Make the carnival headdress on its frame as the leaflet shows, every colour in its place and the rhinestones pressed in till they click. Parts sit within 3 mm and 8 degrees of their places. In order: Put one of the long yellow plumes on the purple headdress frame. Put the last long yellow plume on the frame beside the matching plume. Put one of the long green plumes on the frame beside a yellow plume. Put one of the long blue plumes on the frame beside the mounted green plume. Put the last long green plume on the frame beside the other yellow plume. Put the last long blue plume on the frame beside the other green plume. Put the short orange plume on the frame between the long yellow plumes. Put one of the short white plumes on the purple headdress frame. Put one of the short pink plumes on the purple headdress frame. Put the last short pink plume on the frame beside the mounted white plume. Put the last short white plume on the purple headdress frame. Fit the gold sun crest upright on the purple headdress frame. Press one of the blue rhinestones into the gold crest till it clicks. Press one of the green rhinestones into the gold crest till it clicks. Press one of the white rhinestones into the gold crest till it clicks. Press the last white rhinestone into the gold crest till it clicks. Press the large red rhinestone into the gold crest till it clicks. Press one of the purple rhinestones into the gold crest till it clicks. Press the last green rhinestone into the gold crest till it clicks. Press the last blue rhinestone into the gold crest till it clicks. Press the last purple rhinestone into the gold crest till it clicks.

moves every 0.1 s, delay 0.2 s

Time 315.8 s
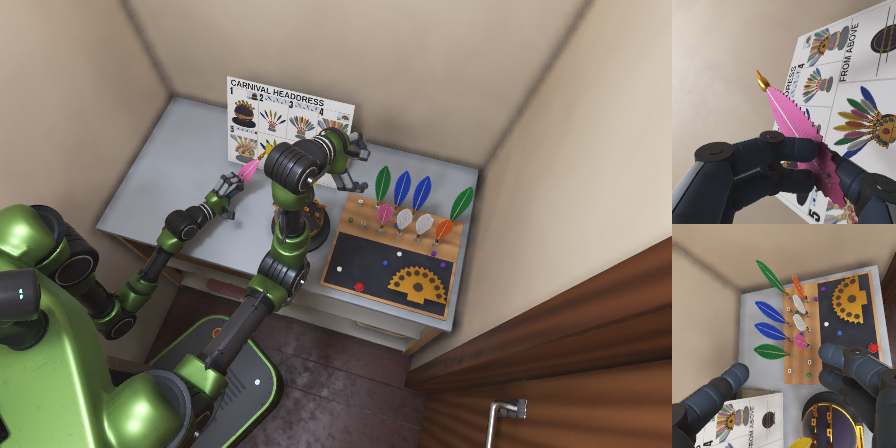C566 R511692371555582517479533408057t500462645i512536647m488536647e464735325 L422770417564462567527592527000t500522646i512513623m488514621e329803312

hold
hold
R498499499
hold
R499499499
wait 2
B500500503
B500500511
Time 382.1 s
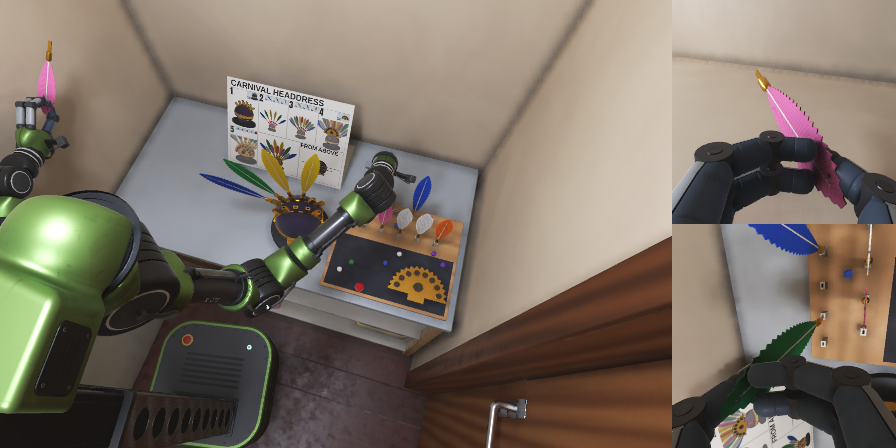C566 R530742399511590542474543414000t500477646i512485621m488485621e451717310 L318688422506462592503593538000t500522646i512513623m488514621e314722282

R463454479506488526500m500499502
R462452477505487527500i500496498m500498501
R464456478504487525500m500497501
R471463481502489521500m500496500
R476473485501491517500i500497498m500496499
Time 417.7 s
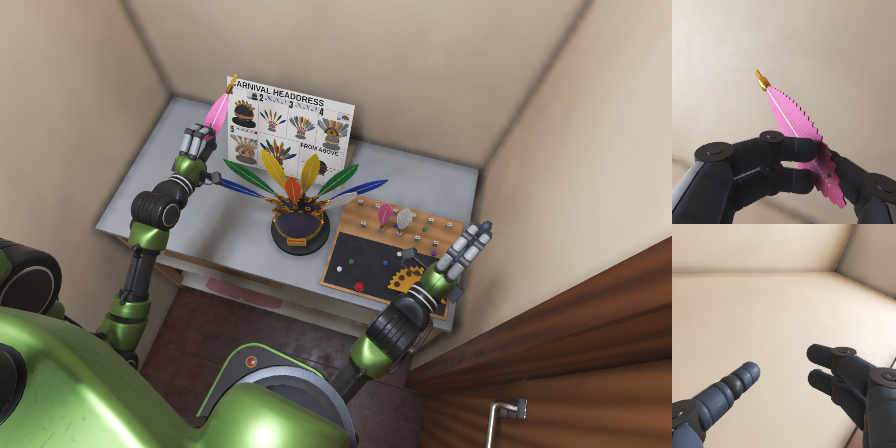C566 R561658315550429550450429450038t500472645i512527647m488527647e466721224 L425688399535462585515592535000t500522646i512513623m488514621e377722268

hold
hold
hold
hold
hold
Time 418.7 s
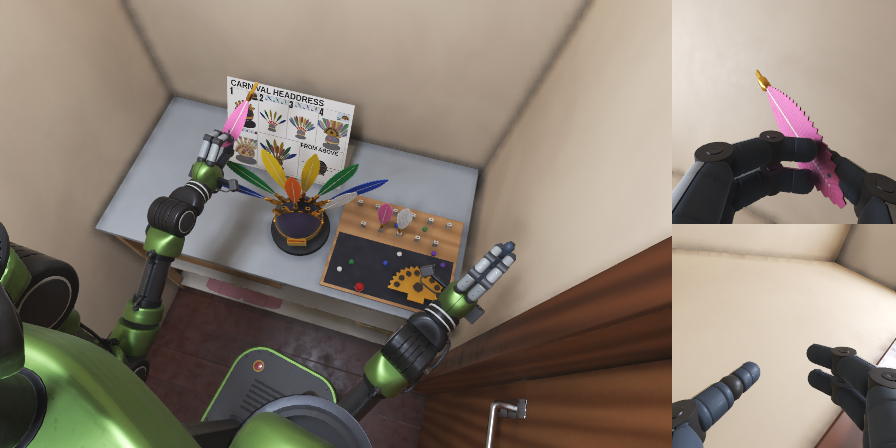C566 R566658308552429548448429452038t500472645i512527647m488527647e470721219 L433688396538462584516592534000t500522646i512513623m488514621e382722266

L506503496503504511500
L511506491505507520500
L513509487506509528500
L513512483507512534500
L512514481508513537500
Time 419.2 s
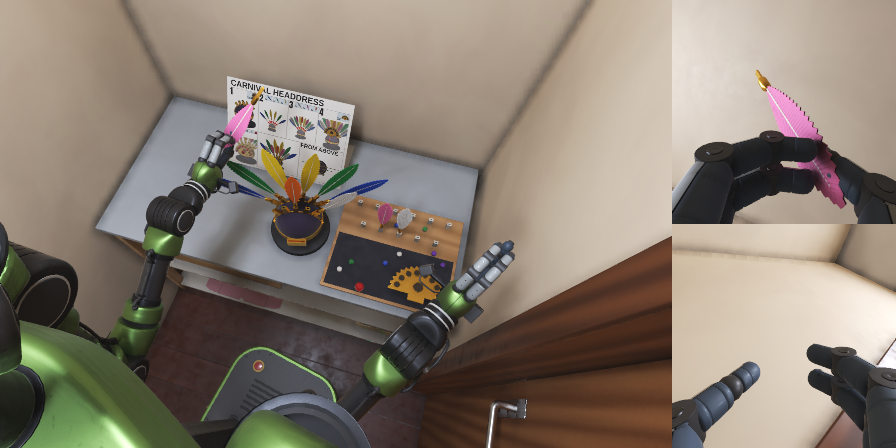C566 R566658308552429548448429452038t500472645i512527647m488527647e470721219 L436690394548466581503593537000t500522646i512513623m488514621e382722266

L510515479509514537500
L509515479509515537500
L508516479509515536500
L507517480510515536500
L506518481511516535500
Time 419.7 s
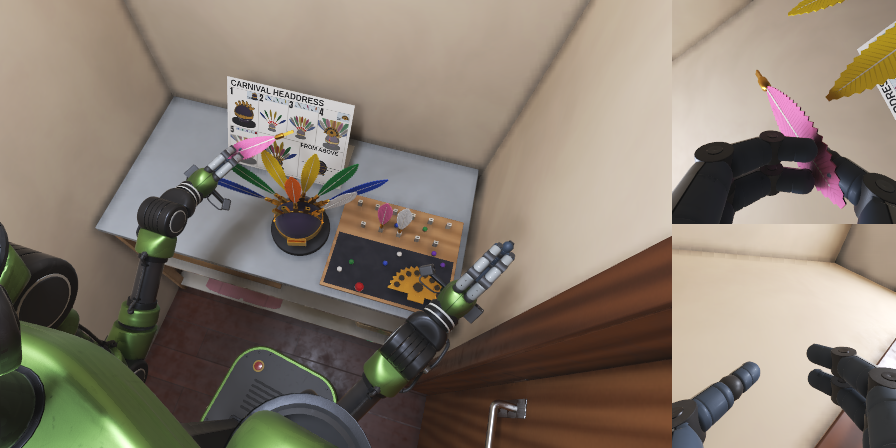C566 R566658308552429548448429452038t500472645i512527647m488527647e470721219 L442697386576491565464577552000t500522646i512513623m488514621e382721264

L505519483511516535500
L504520485512516534500
L503521487513516534500
L503521490514517534500
L503521493515517534500
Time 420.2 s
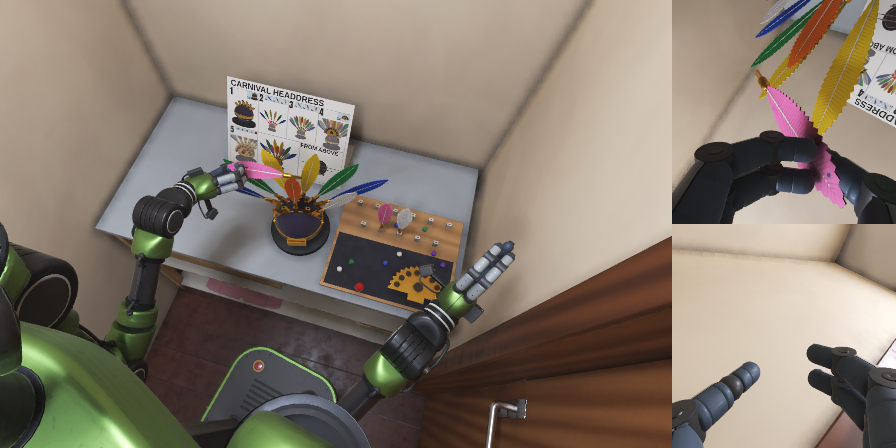C566 R566658308552429548448429452038t500472645i512527647m488527647e470721219 L444707378584526547446541574000t500522646i512513623m488514621e382721265

L503523496516516534500
L502525500517516533500
L502525504518515531500
L502524508517513528500
L502521511515511523500
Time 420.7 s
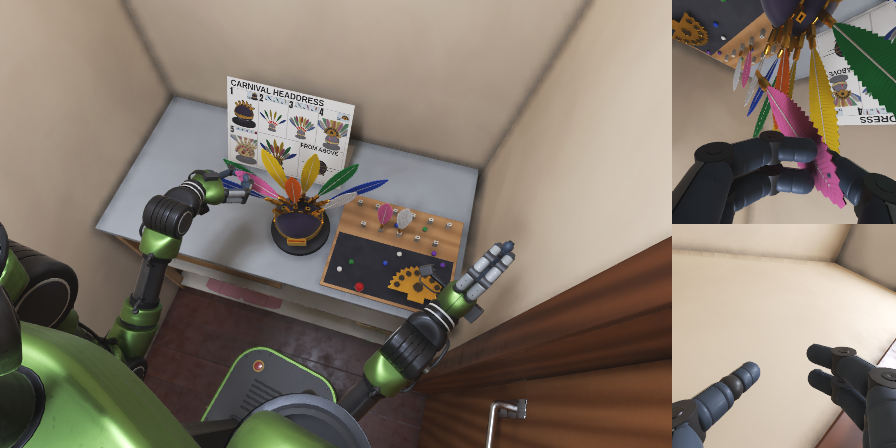C566 R566658308552429548448429452038t500472645i512527647m488527647e470721219 L446716376575555537455499590000t500522646i512513623m488514621e381722267

L502518511512508518500
L502516509508505511500
L503515504
L503510501502501502500
hold
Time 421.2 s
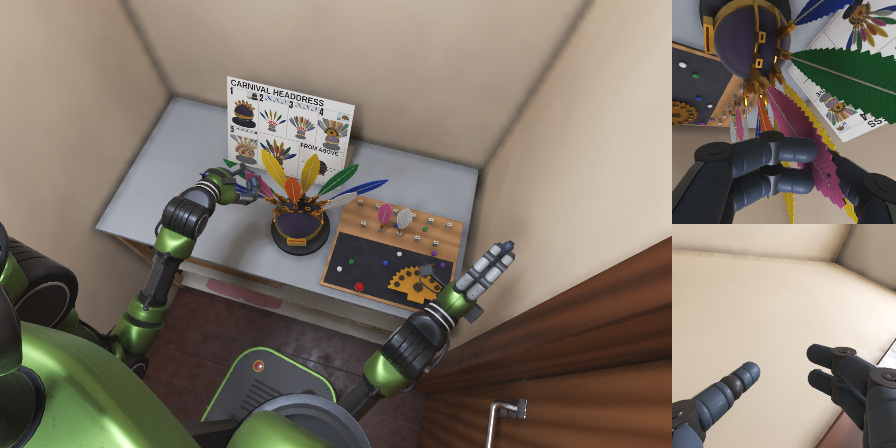C566 R566658308552429548448429452038t500472645i512527647m488527647e470721219 L446726380559570540476468592000t500522646i512513623m488514621e381722269

L500501499500500500500
hold
hold
L500501498502499499500
L501503498503499499500
L502505498503499499500
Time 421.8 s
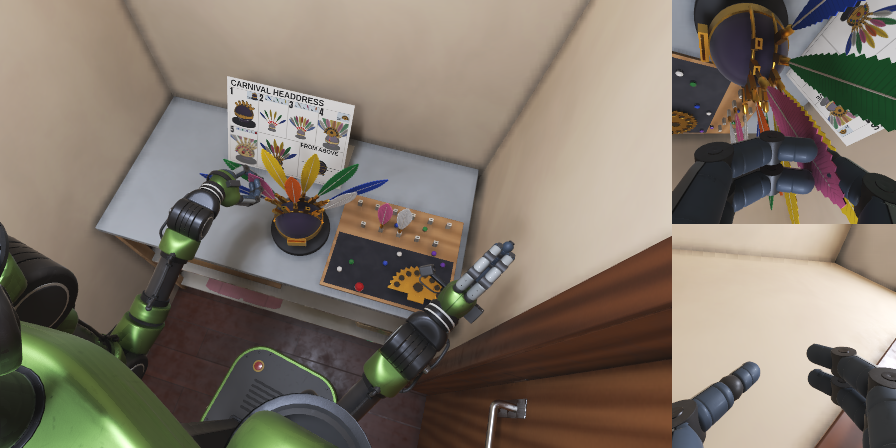C566 R566658308552429548448429452038t500472645i512527647m488527647e470721219 L447729381559570541477466591000t500522646i512513623m488514621e380722269

L503505498
L502506498
L502507499
L503510499
L504511499
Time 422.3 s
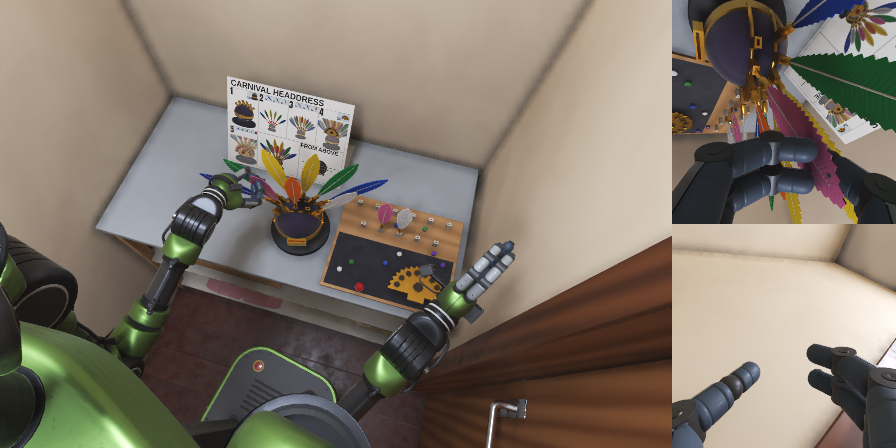C566 R566658308552429548448429452038t500472645i512527647m488527647e470721219 L448731380559568543475464590000t500522646i512513623m488514621e379722268

L504512499
L504511499
L502507499
hold
hold
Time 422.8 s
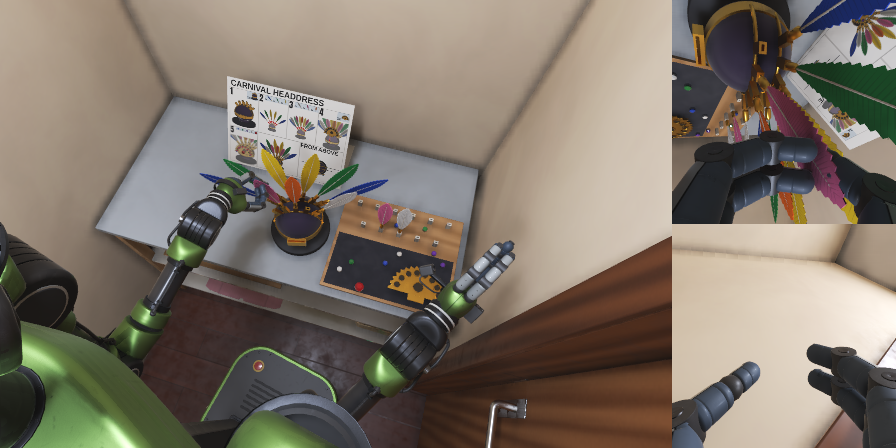C566 R566658308552429548448429452038t500472645i512527647m488527647e470721219 L450736380559568543475464590000t500522646i512513623m488514621e378722268

hold
L500500500t500490497i500502499m500503499
Lt500497499i500501500m500501500
L499498501t500501500i500499500m500499500
L498495501t500502500i500498501m500498501
L495486502t500503500i500497502m500497502
L491477502t500504500i500496502m500496502
L488472502t500511500i500476515m500477515
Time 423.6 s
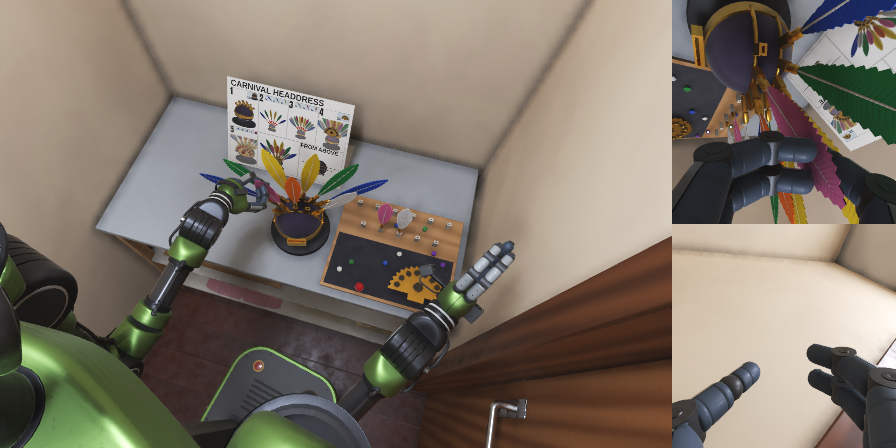C566 R566658308552429548448429452038t500472645i512527647m488527647e470721219 L450736381559568543475464590000t500524646i512512623m488513621e378722268

L489472501t500513499i500467518m500469519
L501475497501502501500t500509500i500468514m500465518
L517478491502504503500t500504500i500474509m500473510
L537481485503506506500i500483505m500481506
L553484482504508509500i500489503m500489503
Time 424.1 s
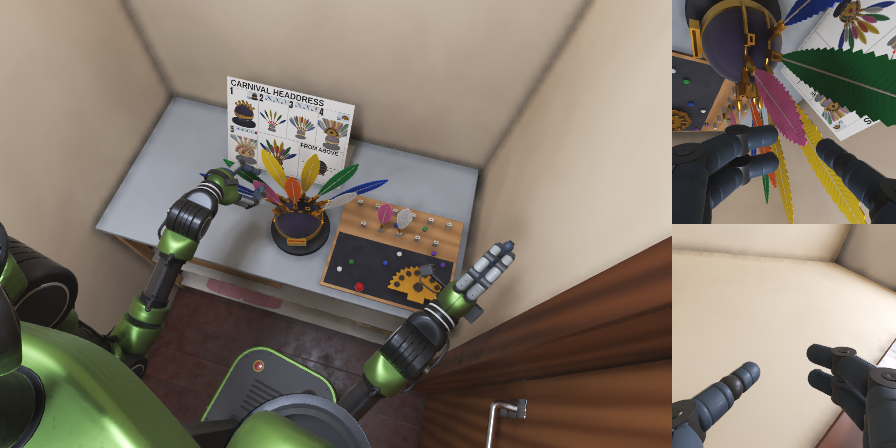C566 R566658308552429548448429452038t500472645i512527647m488527647e470721219 L447726381559568543476464590036t500537645i512482641m488484641e380722269

L562490483504509510500
L565497485504509511500
L568504488503508512500m500498500
L572511490502508513500i500499500
L574517493501507514500
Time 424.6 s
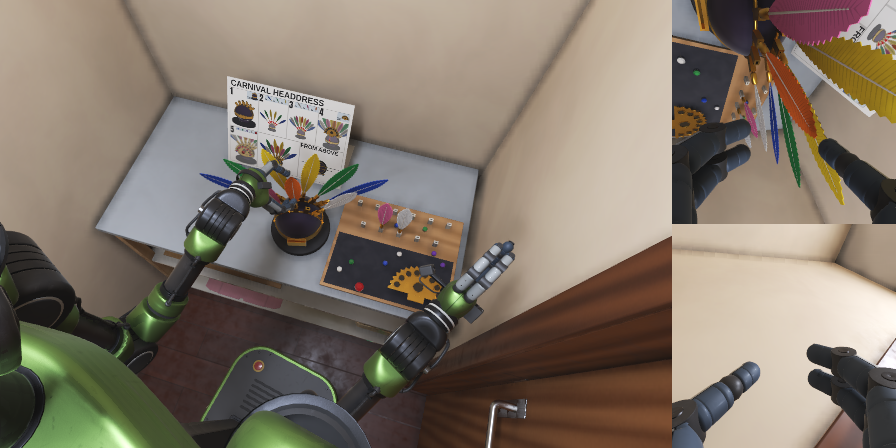C566 R566658308552429548448429452038t500472645i512527647m488527647e470721219 L469721375554573541491457590055t500537646i512465646m488465647e385724281

L574521495500505514500
L573523496499504514500
L572524495499503513500
L568523495500502512500
L561520494500501511500
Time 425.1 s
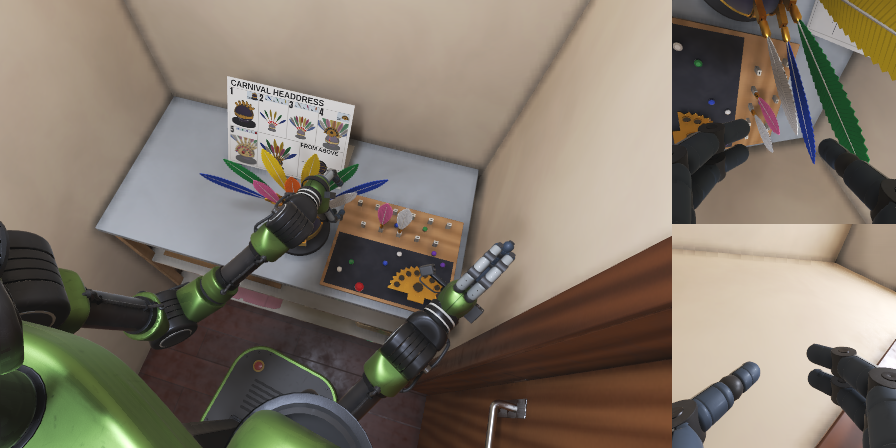C566 R566658308552429548448429452038t500472645i512527647m488527647e470721219 L504730372539584537510456589056t500537646i512464646m488464646e412720297

L549514494501501508500
L536508494500501506500
L520504495
hold
hold
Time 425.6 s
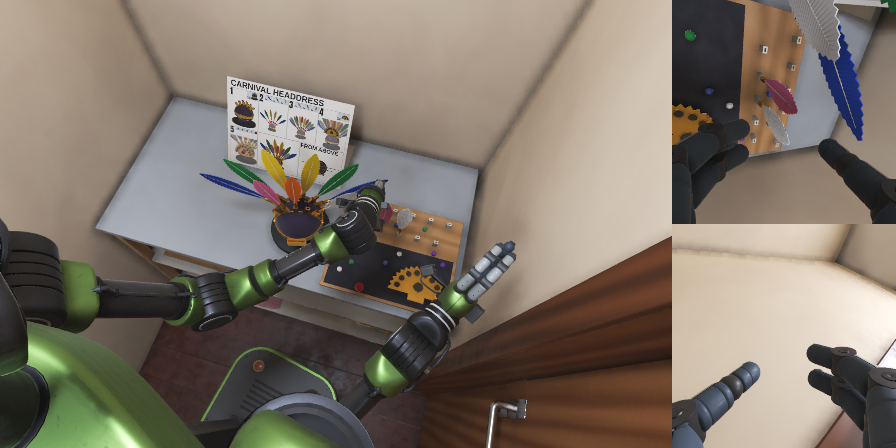C566 R566658308552429548449429452038t500472645i512527647m488527647e470721219 L528737370527589537518458589056t500537646i512464646m488464646e431712302

hold
hold
hold
hold
hold
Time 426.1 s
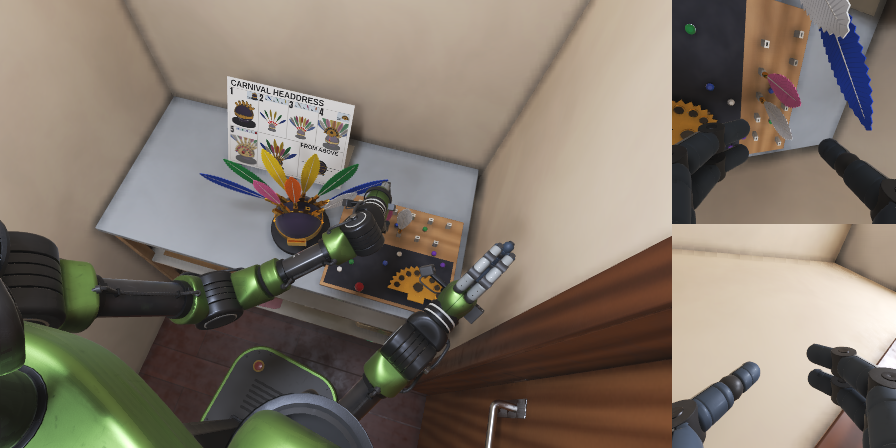C566 R566658308552429548448429452038t500472645i512527647m488527647e470721219 L529738369527589536518458589056t500537646i512464646m488464646e432712302

L498499500
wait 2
R498501499 L499502500
R498508499e501509501 L499508500e500509500
R499517499e501519501 L499517500e500518500
R499524500e501526501 L498524500e500525500
R499525500e501526501 L499525500e500526500
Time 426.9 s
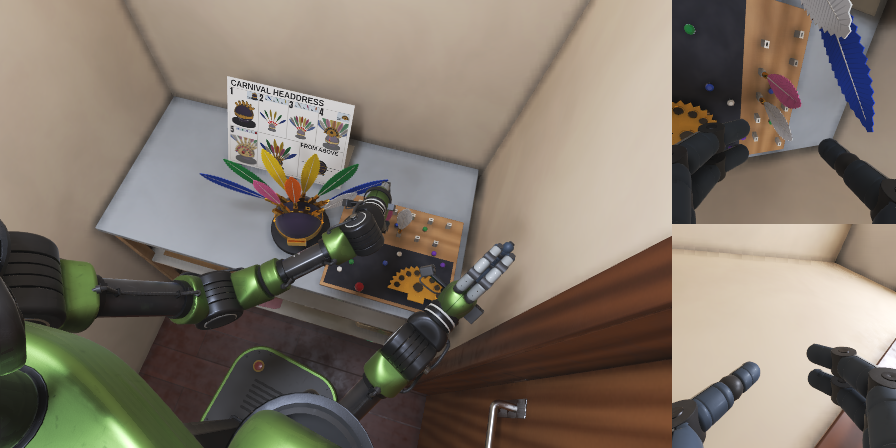C566 R566659308552429548448429452038t500472645i512527647m488527647e470721219 L529739370527589536518458589056t500537646i512464646m488464646e432712302

R498521500e501524501 L499521499e500523500
R498513499e501516501 L499513499e500516500
hold
hold
hold
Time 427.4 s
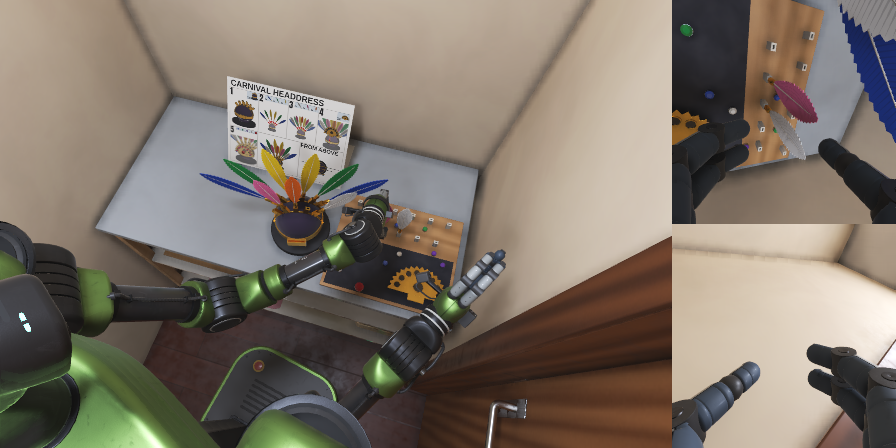C566 R566669308552429548448429452038t500472645i512527647m488527647e470732219 L529749370527589536518458589056t500537646i512464646m488464646e432723302

hold
L507507501501501500500
L516514504502503500500
L518520512501502500500
L513520521
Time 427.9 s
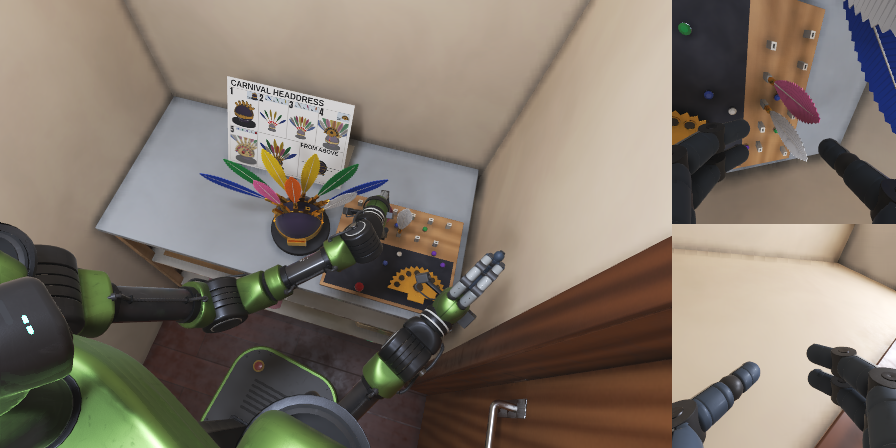C566 R566669308552429548448429452038t500472645i512527647m488527647e470732219 L531751370528589537520457588056t500537646i512464646m488464646e433722302

L502516528500498500500
L495513527500498499500
L493521517
L495531504
L497534497
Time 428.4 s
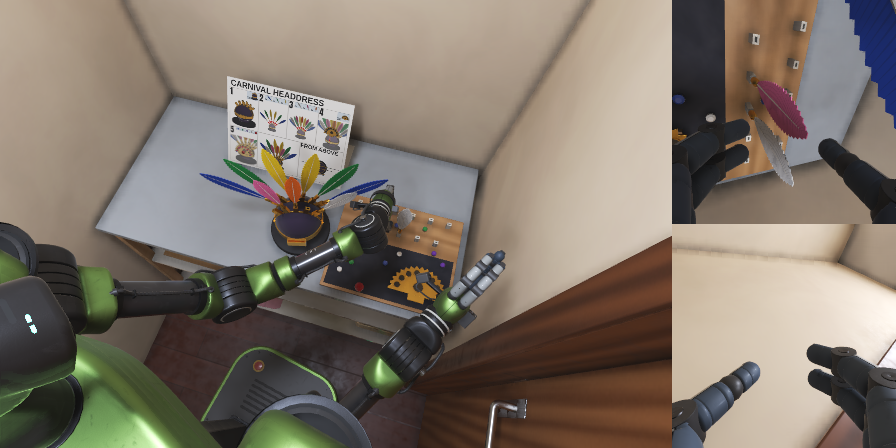C566 R566669308552429548448429452038t500472645i512527647m488527647e470732219 L534759380527589537519457588056t500537646i512464646m488464646e437719307

L498528495
L499516497
L498507499
hold
hold
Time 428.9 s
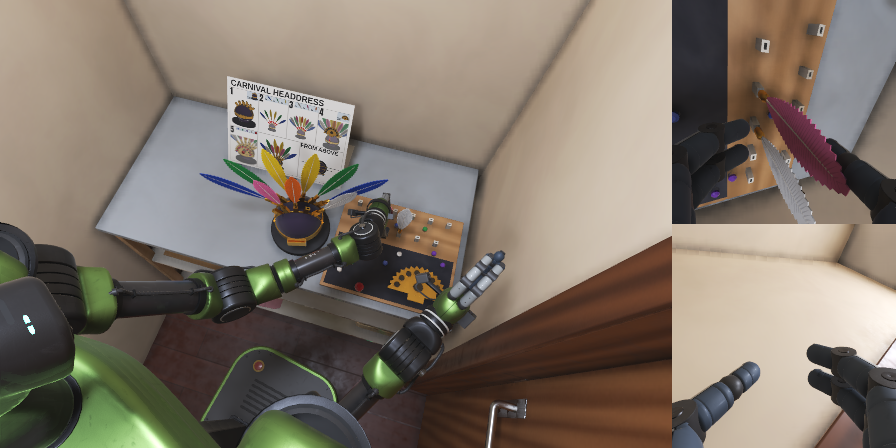C566 R566669308552429548448429452038t500472645i512527647m488527647e470732219 L533770379527589537518457588056t500537646i512464646m488464646e437719307

hold
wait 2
Lt500490500i500506501m500506501
Li500511498m500511498
Lt500490500i500511498m500511498
Lt500491500i500511498m500511498
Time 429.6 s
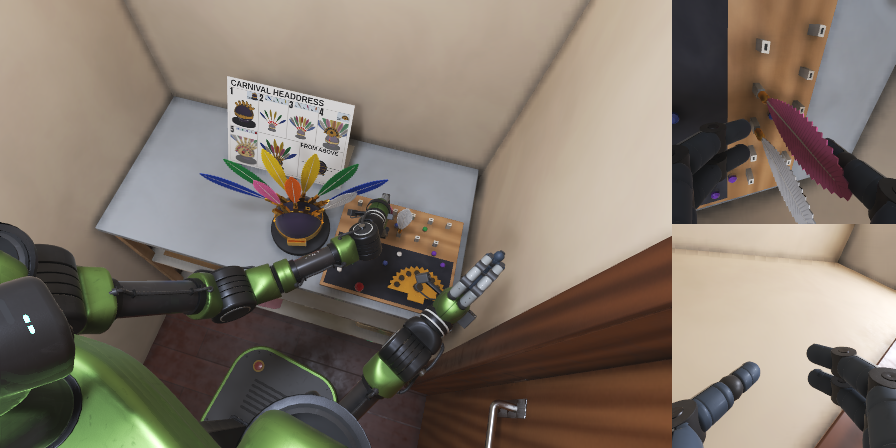C566 R566669308552429548448429452038t500472645i512527647m488527647e470732219 L533770379528589537518457588045t500531646i512469646m488469647e436719307

L499499499t500491500i500510497m500510497
Li500510497m500510497
Li500510497m500510497
Li500510496m500510496
Li500510496m500510496
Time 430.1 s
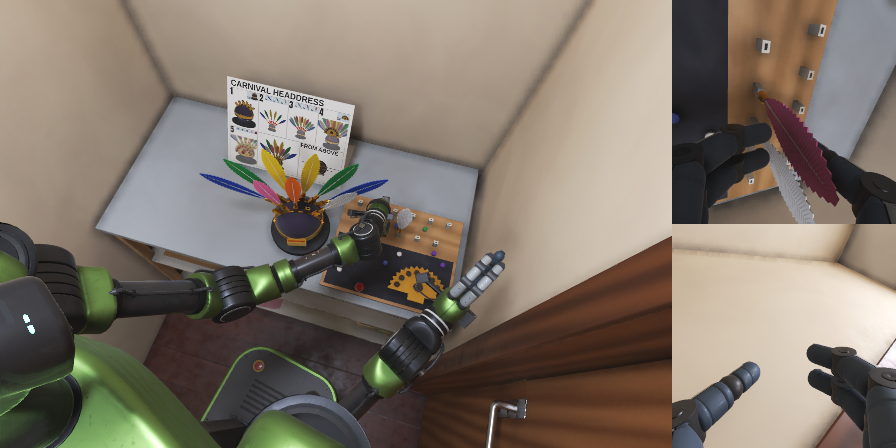C566 R566669308552429548448429452038t500472645i512527647m488527647e470732219 L533770379528589537518457588020t500520646i512483642m488483643e436719307

Li500510496m500510496
Li500509495m500509495
Li500509495m500509495
Li500509495m500509495
Li500508494m500508494
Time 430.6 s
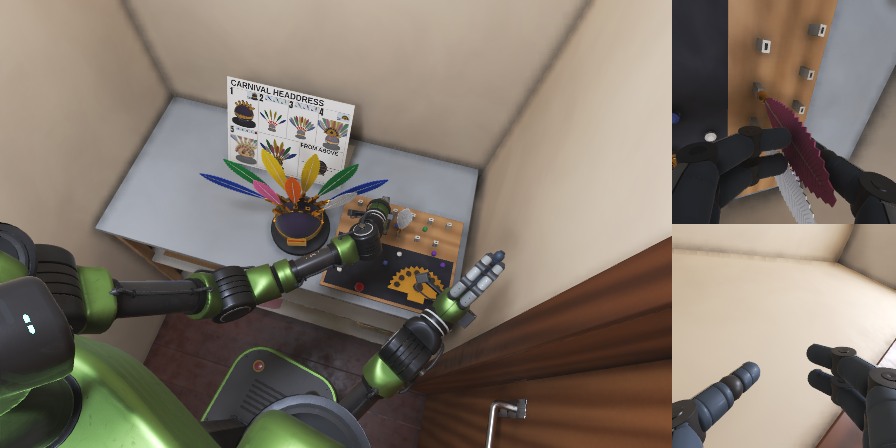C566 R566669308552429548448429452038t500472645i512527647m488527647e470732219 L533770379528589537518457588003t500519646i512499635m488499635e436719307

L499498500i500508494m500508494
L499497500i500508494m500508494
L499493500t500499499i500508493m500508493
L498489499t500497498i500507493m500507493
L498484499t500495498i500507493m500507493
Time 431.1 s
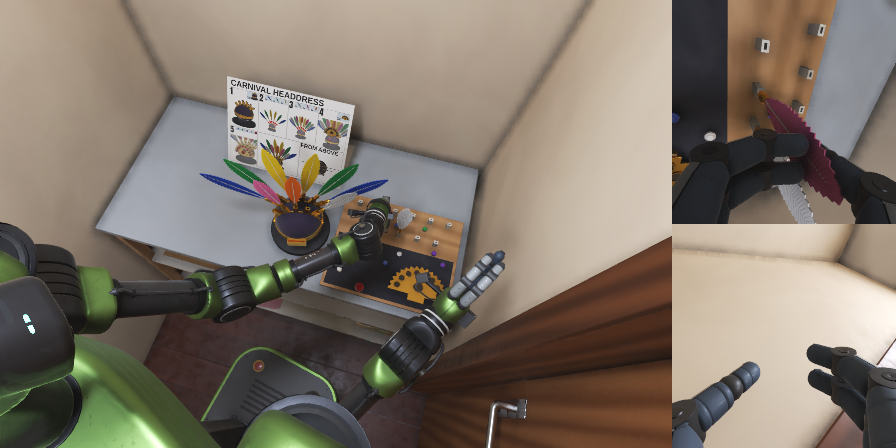C566 R566669308552429548448429452038t500472645i512527647m488527647e470732219 L533770379528589537518457588000t500521646i512509629m488509629e437719307

L498480499t500491497i500507493m500507493
L499477499t500488497i500507494m500506494
L498475496500500501500t500487497m500506495
L490474486503498505500
L479471474505495510500
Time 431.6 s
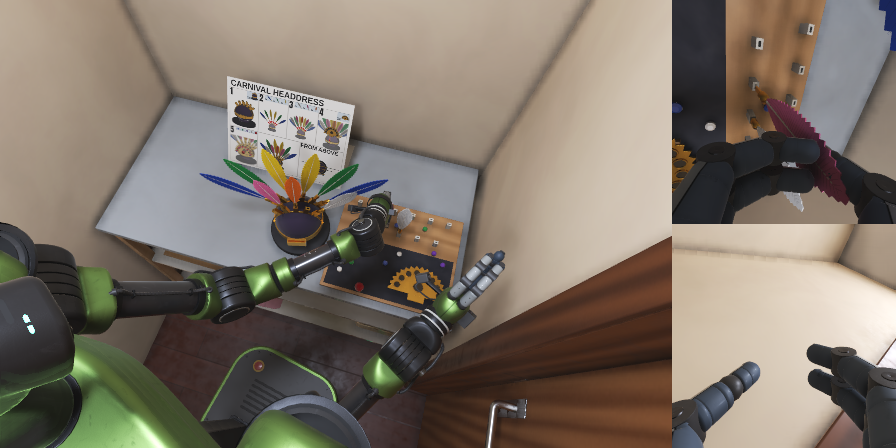C566 R566669308552429548448429452038t500472645i512527647m488527647e470732219 L533761379527589537519457588000t500523646i512514622m488514621e436719306

R498499499 L462464468505491514500
L447455470503488517500
L437450481499486516500
L433450493497486515500
L435454509497488512500
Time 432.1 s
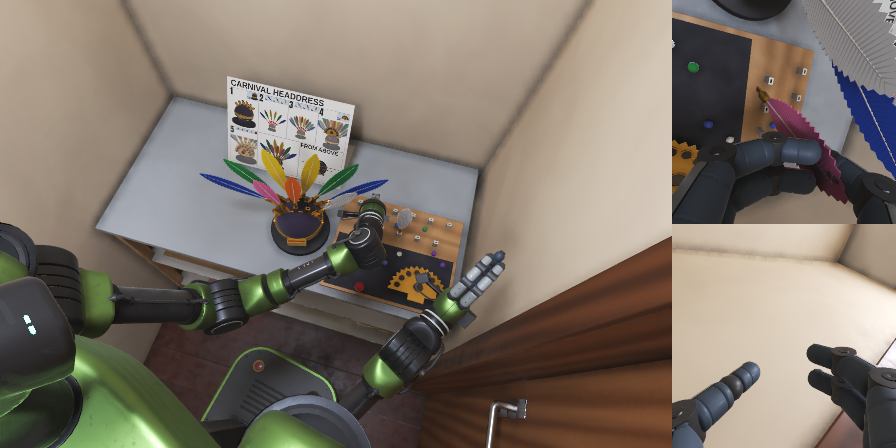C566 R566669308552429548448429451038t500472645i512527647m488527647e470732219 L519747369508589544517455588000t500523647i512515622m488515621e433722301

L441458520498491510500
L452467526501495507500
L463477526503497506500
L476492519
L486504510502500502500
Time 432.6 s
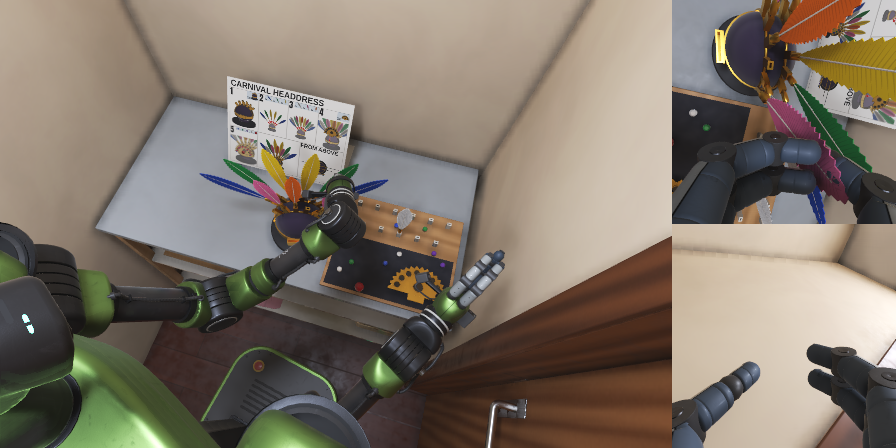C566 R566669308552429548448429452038t500472645i512527647m488527647e470732219 L494729374489590542510459591000t500523647i512515622m488515621e429724302

L493508503
L496505501501500500500
hold
hold
hold
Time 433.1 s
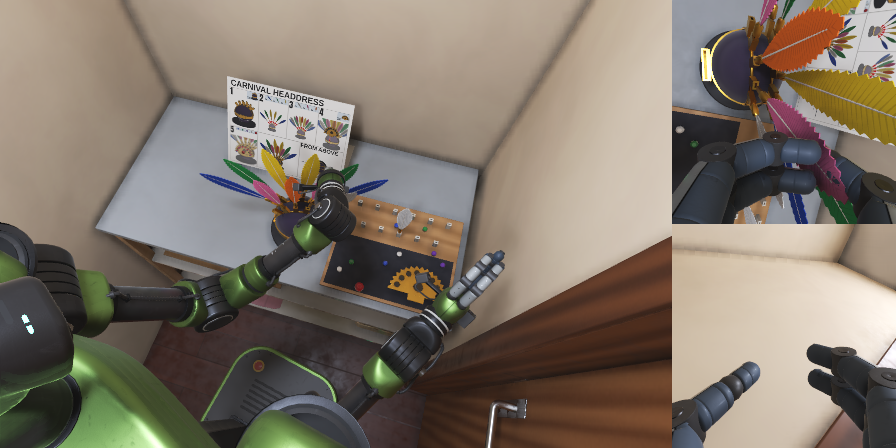C566 R566669308552429548448429452038t500472645i512527647m488527647e470732219 L489730378486589544511457590000t500523647i512515622m488515621e425725303

L499504499500500501500
L498508499501500502500
L497510499
L496510500
L495511500
L494512500
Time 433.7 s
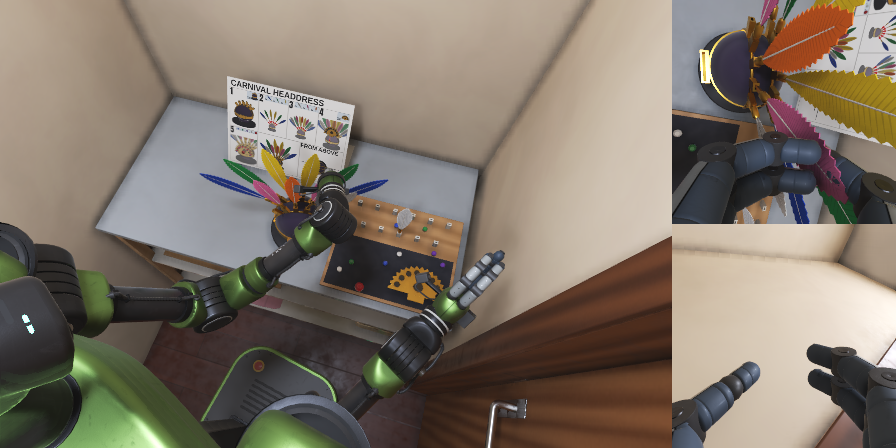C566 R566669308552429548448429452038t500472645i512527647m488527647e470732219 L488732378484588545512457589000t500523647i512515622m488515621e424726302

L494512500
L494511500
L496508499
hold
hold
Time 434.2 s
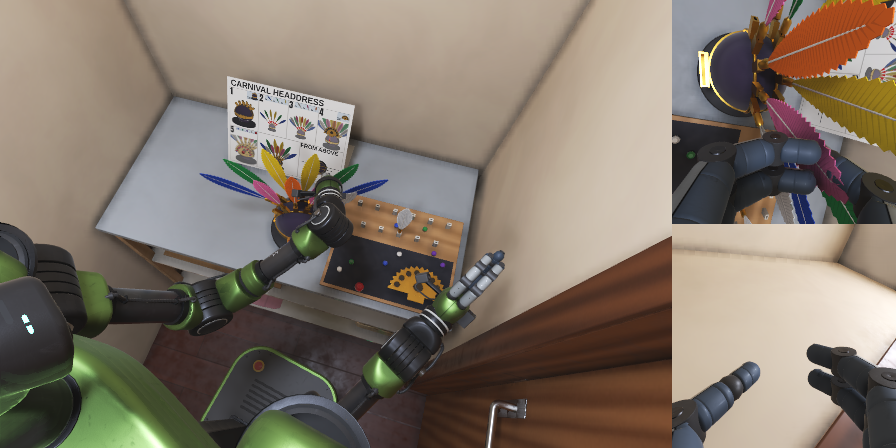C566 R566669308552429548448429452038t500472645i512527647m488527647e470732219 L486738379484588545512457589000t500523647i512515621m488515621e421727301

hold
hold
L498500501t500493498i500502498m500500501
Lt500499500i500501500m500501500
L499499502t500502500i500499501m500499501
L500495502t500503500i500497502m500498501
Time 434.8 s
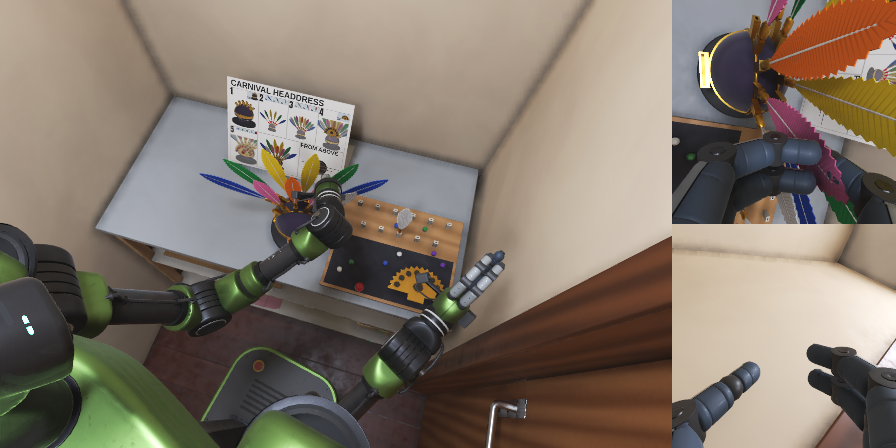C566 R566669308552429548448429452038t500472645i512527647m488527647e470732219 L486738379484588545512457589000t500524647i512515621m488515621e421727301

L504485502t500503499i500496501m500496501
L508474502t500507499i500484511m500484511
L509469501t500513499i500471516m500471516
L510472499t500510499i500468517m500468517
L518484490501501499500i500471512m500471512
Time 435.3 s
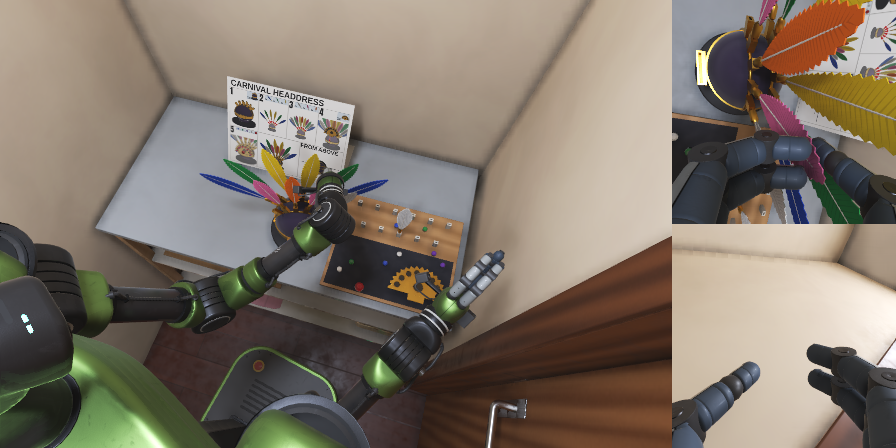C566 R566669308552429548448429452038t500472645i512527647m488527647e470732219 L489731380484588545512457589015t500532646i512500632m488500631e425725303

L530497482i500477509m500477509
L548512476502502497500i500485505m500484505
L562521476503504496500i500491503m500491503
L570530483501506493500
L572535493499508490500m500498501
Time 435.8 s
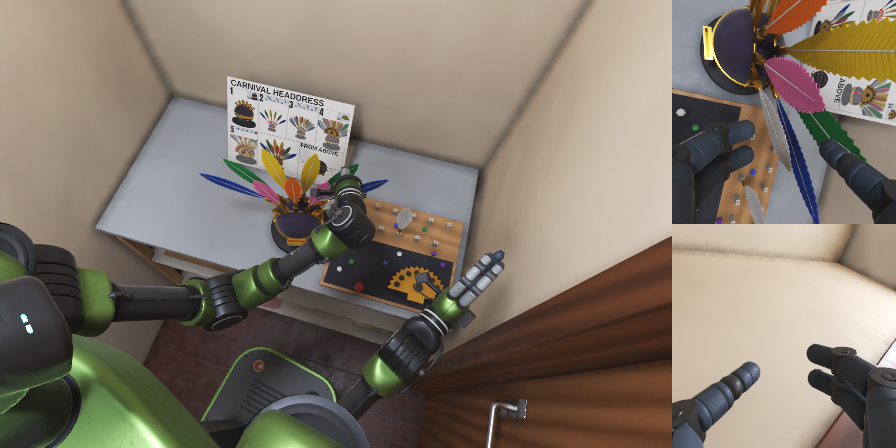C566 R566669308552429548448429452038t500472645i512527647m488527647e470732219 L505731373488587547513454588055t500538645i512466646m488466646e434721302

L570539505496510487500i500499500
L567542511494512484500i500499500m500499500
L560542513494512482500
L551539512494512482500
L537532508496509485500
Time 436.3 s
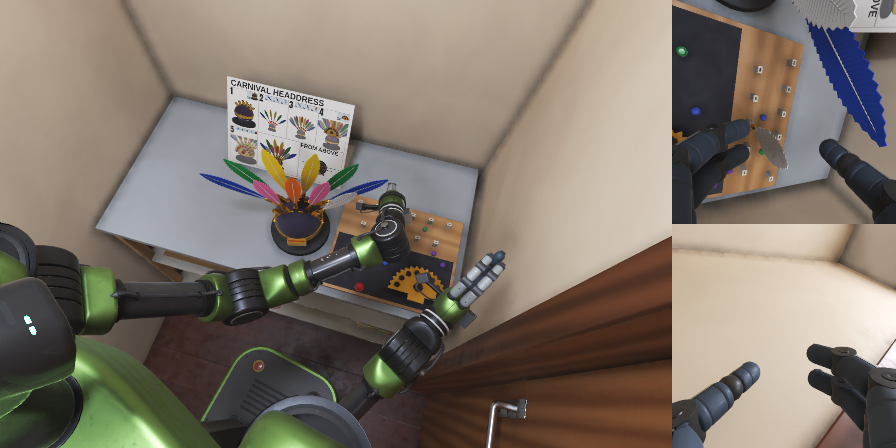C566 R566669308552429548448429452038t500472645i512527647m488527647e470732219 L537748374510590543517456588057t500538645i512464647m488464647e447712305

L525527503497507489500
L512529499
L502535498
L497534498
L496527498500500500500
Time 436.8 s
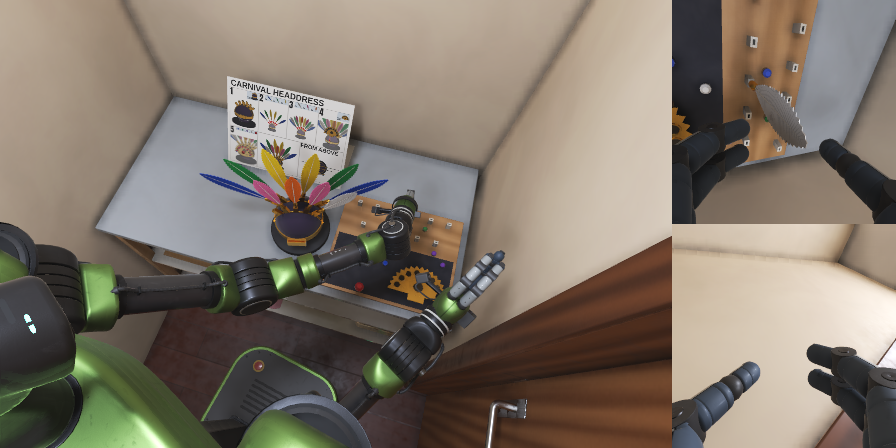C566 R566669308552429548448429452038t500472645i512527647m488527647e470732219 L548763375527589537519457588057t500538645i512464647m488464646e450708308

L497515498
hold
L498501499
hold
hold
